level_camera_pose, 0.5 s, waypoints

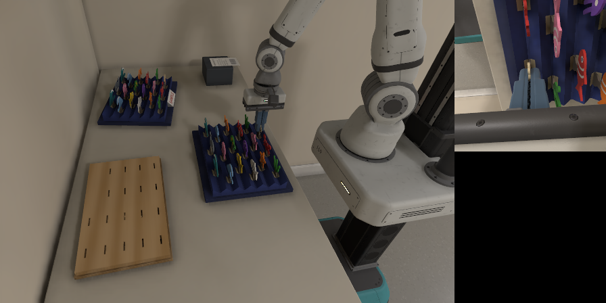R 128 522 725, 0 100 1, -98 0 -20, 1. Base. Camera 590, 4 65 76, 100 -6 0
R532631431500600501402500480001 B500500500

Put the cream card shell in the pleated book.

R532631431500600501402500480016
